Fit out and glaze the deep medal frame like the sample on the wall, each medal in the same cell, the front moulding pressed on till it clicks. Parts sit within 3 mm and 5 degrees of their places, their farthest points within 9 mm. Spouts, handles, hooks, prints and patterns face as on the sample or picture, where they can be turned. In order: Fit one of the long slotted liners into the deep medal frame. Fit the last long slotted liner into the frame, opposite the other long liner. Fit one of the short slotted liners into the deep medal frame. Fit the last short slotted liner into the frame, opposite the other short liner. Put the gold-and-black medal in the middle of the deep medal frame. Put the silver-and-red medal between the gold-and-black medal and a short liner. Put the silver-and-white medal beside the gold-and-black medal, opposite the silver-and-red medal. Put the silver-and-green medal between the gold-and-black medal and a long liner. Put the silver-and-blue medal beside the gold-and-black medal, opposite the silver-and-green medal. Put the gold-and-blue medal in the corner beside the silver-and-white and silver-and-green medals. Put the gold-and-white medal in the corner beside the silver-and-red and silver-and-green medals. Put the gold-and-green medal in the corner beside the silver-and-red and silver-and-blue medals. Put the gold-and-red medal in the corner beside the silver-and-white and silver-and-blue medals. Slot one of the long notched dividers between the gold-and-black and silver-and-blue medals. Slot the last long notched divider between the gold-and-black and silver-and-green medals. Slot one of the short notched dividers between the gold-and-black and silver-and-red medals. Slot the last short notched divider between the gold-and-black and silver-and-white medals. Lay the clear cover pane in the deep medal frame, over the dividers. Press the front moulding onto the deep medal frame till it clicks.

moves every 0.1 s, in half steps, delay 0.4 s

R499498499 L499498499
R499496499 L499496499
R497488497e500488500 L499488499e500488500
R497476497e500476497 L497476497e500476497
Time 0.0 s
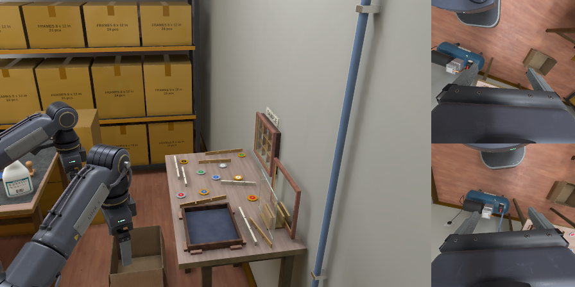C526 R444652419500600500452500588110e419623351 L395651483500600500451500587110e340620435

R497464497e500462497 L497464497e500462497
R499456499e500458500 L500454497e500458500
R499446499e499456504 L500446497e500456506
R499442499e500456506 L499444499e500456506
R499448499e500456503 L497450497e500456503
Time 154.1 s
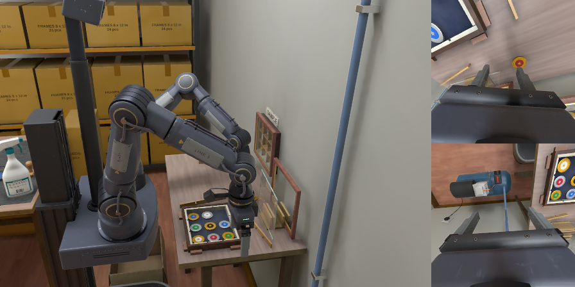C526 R518674452500600500483500598110e450577457 L536706566516598495528501596060e473607609

L499522501
hold
hold
hold
hold
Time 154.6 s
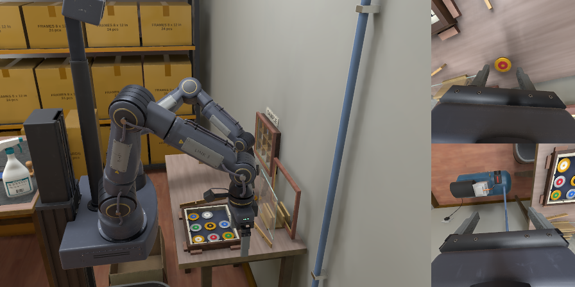C526 R518674452500600500483500598110e450577457 L541713575517598495525500597060e475614613

hold
L499498499
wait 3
L499512499
L500524497
L500530497
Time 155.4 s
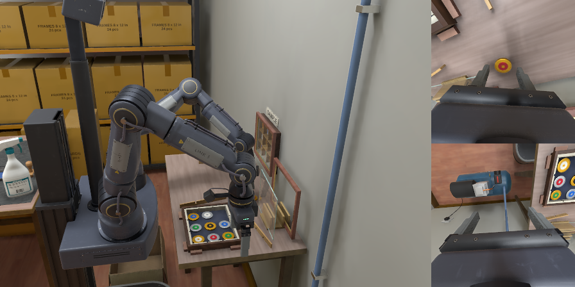C526 R518674452500600500483500598110e450577457 L541714575517599496525500597060e475614613

L499526501
L499516501
hold
hold
L497498500500500500460
L497498500500500500460
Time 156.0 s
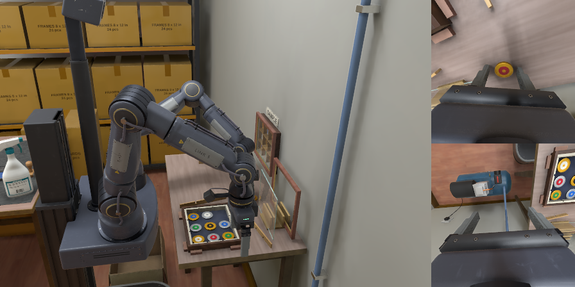C526 R518674452500600500483500598110e450577457 L541720574516599495525500597060e477617612

L497498500500500500460
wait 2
L499500501500500500460
L499500501500500500490
L499500501500500500490
L499500501500500500490
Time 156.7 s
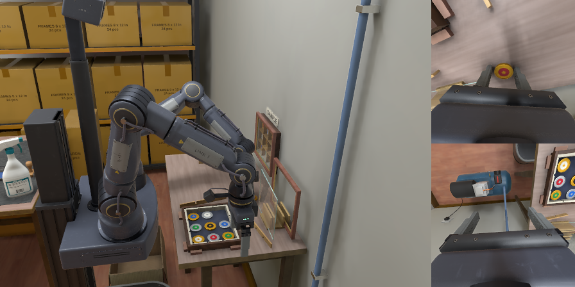C526 R518674452500600500483500598110e450577457 L541720574517599496525500597048e478617612

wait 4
L497484500
L497464500500498500500
L497440497499490499500
L490432493500476500500e477460494
L461446465500456500500e479448470
L429474435500442500500e481442443
L405490414501432499500e483440419
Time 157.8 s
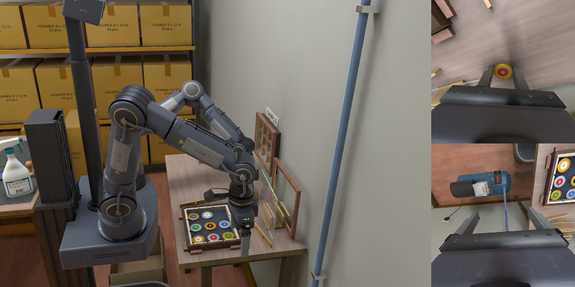C526 R518674452500600500483500598110e450577457 L541718574516599496524500597042e477615612

L398496409500430500500
L397498408500430500500
L404498415499434501500
L422504431499442501500
L443512453500454500500
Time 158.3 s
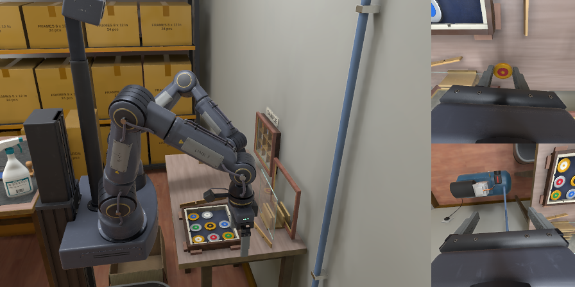C526 R518674452500600500483500598110e450577457 L529707563518598503485500599042e471602602

L468522475500468500500
L485524490500478500500
L496518499499486501500
hold
L499500501499500499500
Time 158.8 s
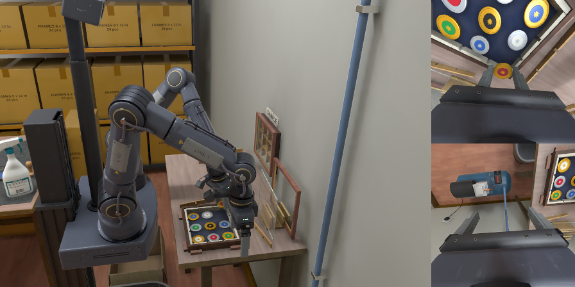C526 R518674451500600500483500598110e450577457 L509708544514598511439500580042e468594580

hold
hold
L500508503
L500518506
L501524507
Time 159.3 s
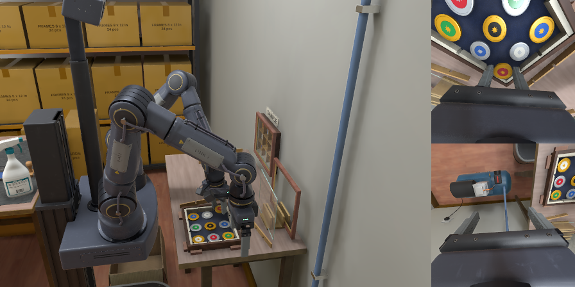C526 R518674452500600500483500598110e450577457 L506712541512599512429500570042e469596576

L501524507
L501520504
L500516503
hold
L499502501500500500510
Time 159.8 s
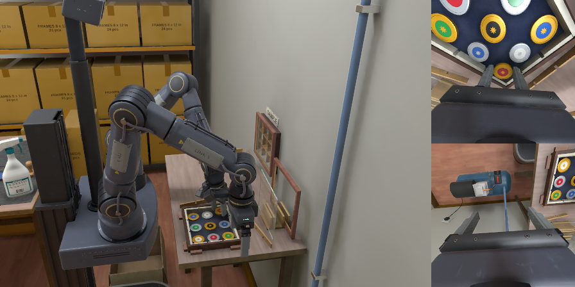C526 R518674452500600500483500598110e450577457 L507716542512598512429500570042e471597575

L499500501500500500505
hold
hold
hold
hold
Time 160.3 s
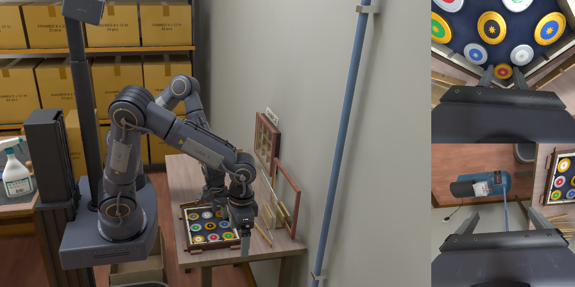C526 R518674452500600500483500598110e450577457 L507719542512598512429500570042e472599574

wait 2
L493484496e497496508
L489468489
L487448484
L489440491500502500475
L495444530499508501500
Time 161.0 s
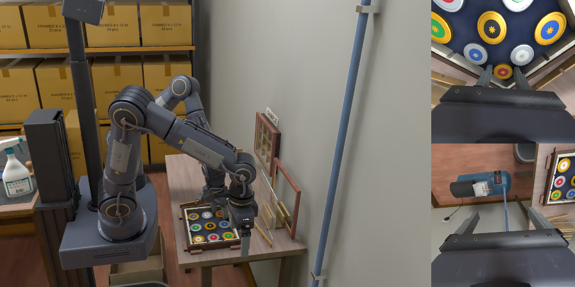C526 R518674452500600500483500598110e450577457 L507719542512598512429500570047e472599574

L500460578499512504500
L505478617499514504500
L507490633499514504500
L508496640499514504500e470498601
L508498640499514504500
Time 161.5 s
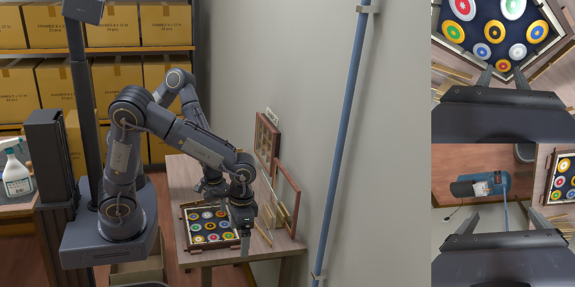C526 R518674451500600500483500598110e450577457 L505708542512599512431500572047e467593579

L506498642499514504500
L506498642499514504500
L508498640499514504500
L508498640499514504500
L508498637499514504500
